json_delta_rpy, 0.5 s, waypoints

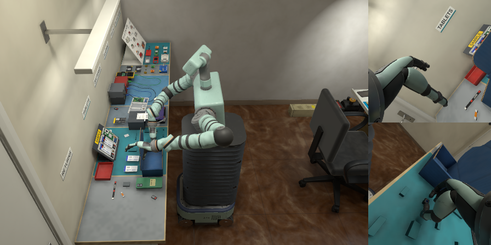R 363 54 10, 0 0 -100, 9 100 0, 11, tips 14 23 90, 15 56 91, 5 37 62. L 424 396 275, 56 5 -83, -82 17 -55, 81, tips 13 10 103, 18 -89 104, 3 -89 105. Base. Camera 186 1482 1450, -1 -75 -66, -100 1 0

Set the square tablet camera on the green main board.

{"right": {"position": {"x": 0.0, "y": 0.0, "z": 0.1}, "rotation": {"roll": 0.6, "pitch": -0.4, "yaw": 0.0}, "grip": 0.02, "thumb": {"thumb_x": 0.0, "thumb_y": 4.9, "thumb_z": 0.0}, "index": {"index_x": 0.1, "index_y": -8.0, "index_z": 0.1}, "middle": {"middle_x": 0.0, "middle_y": 0.0, "middle_z": 0.1}}, "left": {"position": {"x": 0.1, "y": -0.3, "z": 0.0}, "rotation": {"roll": -0.1, "pitch": -0.1, "yaw": 0.0}}, "base": {"forward": 0.0, "left": -0.2, "turn_left": 0.0}}
